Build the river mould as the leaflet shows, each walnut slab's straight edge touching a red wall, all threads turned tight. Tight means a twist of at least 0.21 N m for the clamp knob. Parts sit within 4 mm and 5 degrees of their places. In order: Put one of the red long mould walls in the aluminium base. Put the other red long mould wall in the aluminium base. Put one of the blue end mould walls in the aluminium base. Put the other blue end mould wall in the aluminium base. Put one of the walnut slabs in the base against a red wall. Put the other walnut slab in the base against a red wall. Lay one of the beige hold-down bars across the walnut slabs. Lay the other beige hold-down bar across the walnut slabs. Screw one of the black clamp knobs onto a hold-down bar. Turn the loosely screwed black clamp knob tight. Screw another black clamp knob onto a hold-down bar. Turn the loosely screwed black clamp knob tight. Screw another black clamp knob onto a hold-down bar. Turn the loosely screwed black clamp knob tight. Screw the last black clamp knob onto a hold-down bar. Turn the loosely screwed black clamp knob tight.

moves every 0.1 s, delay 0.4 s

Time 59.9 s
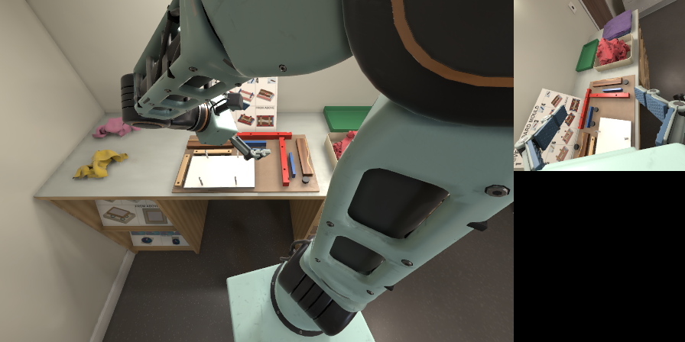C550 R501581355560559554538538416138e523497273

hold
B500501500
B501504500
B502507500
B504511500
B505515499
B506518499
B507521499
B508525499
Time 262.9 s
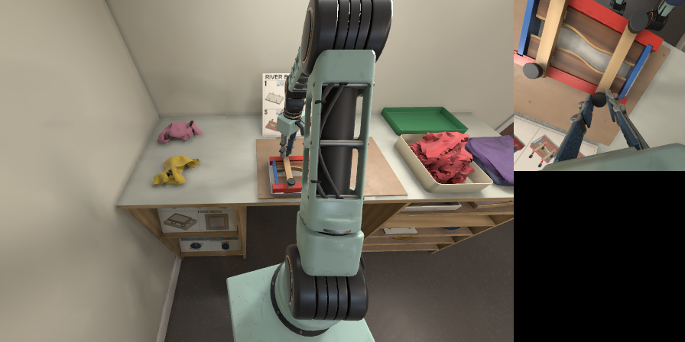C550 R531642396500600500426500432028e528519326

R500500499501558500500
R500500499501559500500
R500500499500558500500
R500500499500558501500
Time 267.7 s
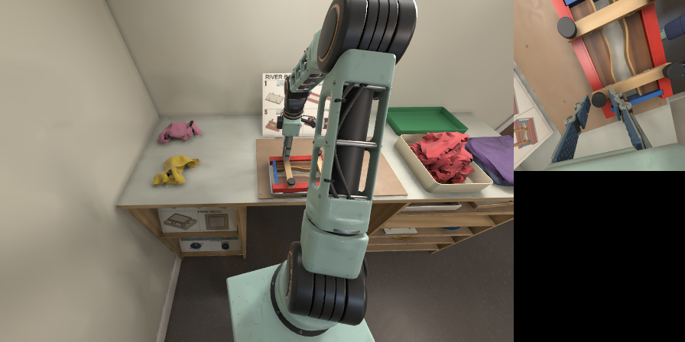C550 R531642396500600500502500400042e536519326

R500500499500560500500
R500500499500559500500
R500500499500559500500
R500500499500558500500
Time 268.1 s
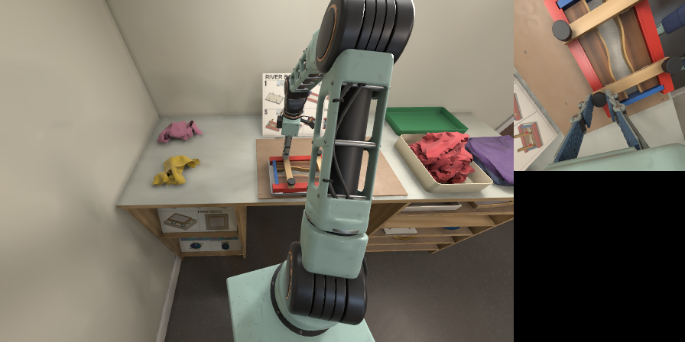C550 R531642396500600500474500403028e534519326

R500500499500559500500e479501500
R500500499501560500500
R500500499501559500500
R500500499500559500500
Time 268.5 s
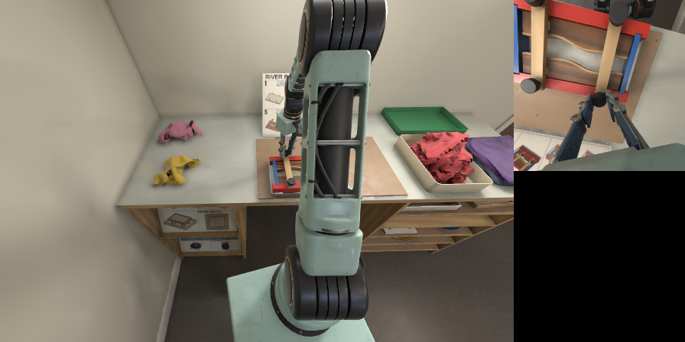C550 R531642396500600500408500460028e527519326

R500500499500558500500
R500500499500559500500
R500500499500558500500
R500500499500558500500
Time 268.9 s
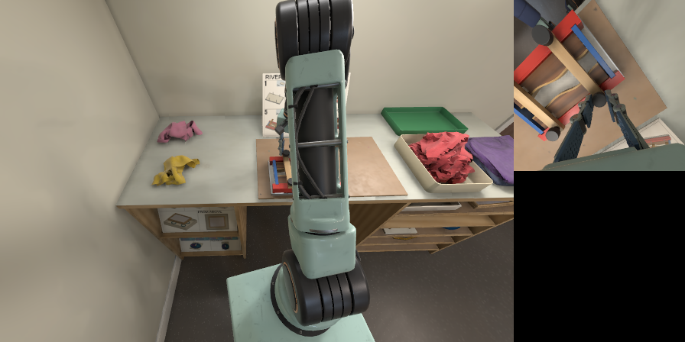C550 R531642396500600500412500547028e518520326

R500500499500559500500
R500500499500558500500
R500500499500558500500
R500500499500559499500
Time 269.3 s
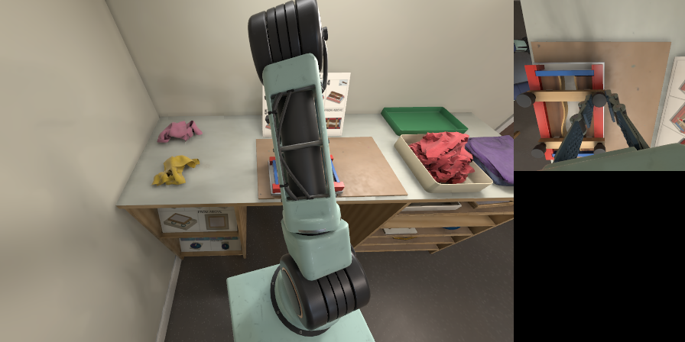C550 R531642396500600500480500598028e511522327

R500500499500558499500
R500500498500559499500
R500500498500555499500
R500500499500533499500
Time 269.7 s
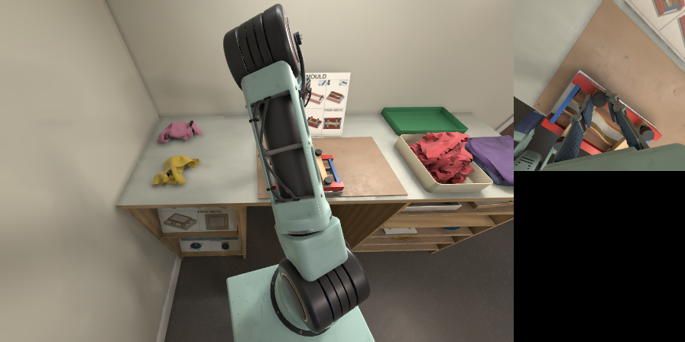C550 R531642396499600500556500583028e503526328

R500500499500512499500
hold
hold
R500500499500499499510
